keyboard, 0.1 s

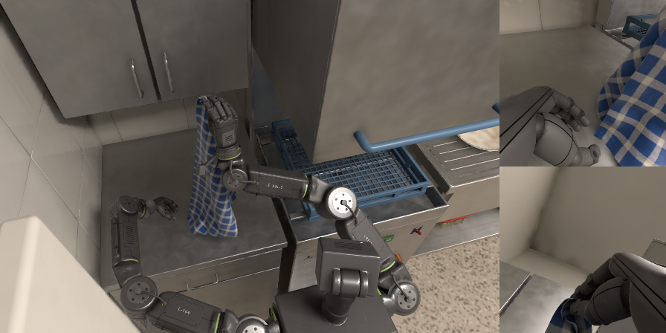R -112 542 668, -45 -45 77, 30 -89 -35, 0, tips 12 35 104, 18 43 106, 4 42 105, -11 38 102, -23 39 92. L -283 1055 677, 67 72 -15, 0 -20 -98, 26, tips 13 -23 103, 17 -60 105, 3 -63 105, -10 -64 102, -23 -66 92. Camera 1188, -1 76 65, 100 1 0

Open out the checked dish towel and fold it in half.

L> d1 f2 w4 e1 z9
